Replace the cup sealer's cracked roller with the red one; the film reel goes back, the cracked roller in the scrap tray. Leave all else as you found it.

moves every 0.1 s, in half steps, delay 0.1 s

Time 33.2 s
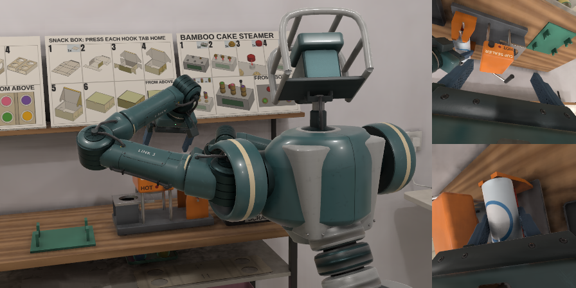C511 R477614685446575538584548526051e581593668 L464575640466581549410487459110e432559565

hold
R500502500502500499521
hold
R500502500500500500500
hold
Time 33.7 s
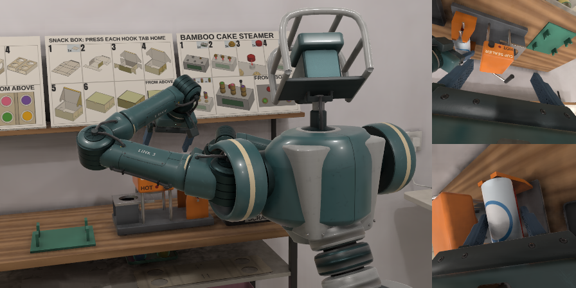C511 R477614685446575539584547526071e580593668 L464575640466581549410487459110e432559565

hold
hold
R505490502
R512476503
R523454507
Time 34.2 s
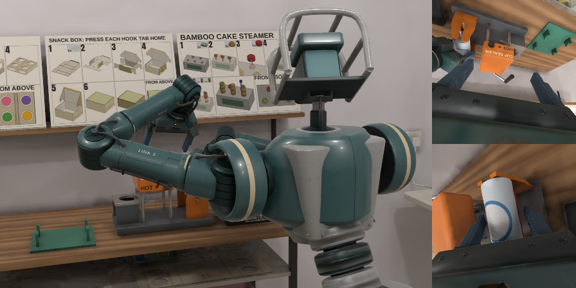C511 R478613685446575538584547526072e581593669 L464575640466581549410487459110e432559565

R535432511
R548416505500500500538
R556414493
R563422479
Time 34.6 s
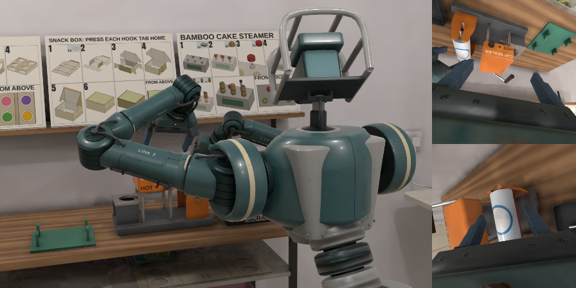C511 R486599686446575539584547526078e587586672 L464575640466581549410487459110e432559565

R568432466
R562446462
R545462469
R526478480
